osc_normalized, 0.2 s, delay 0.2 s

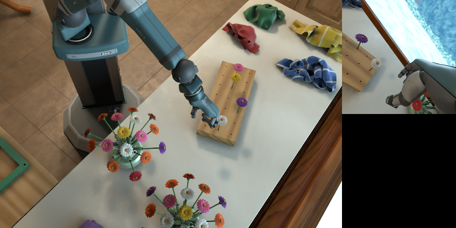R 548 427 208, 4 -12 -99, 65 75 -6, 39, tips 15 9 124, 15 84 125, 6 44 74. Base. Camera 1047 192 1177, -49 11 -87, 18 98 3

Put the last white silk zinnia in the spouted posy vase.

[-0.048, 0.178, -0.091, 0.054, 0.022, -0.021, 0.18, 0.000, 0.000, 0.000, 0.000, 0.000, 0.000, 0.000, 0.000, 0.000, 0.000, 0.000, 0.000]
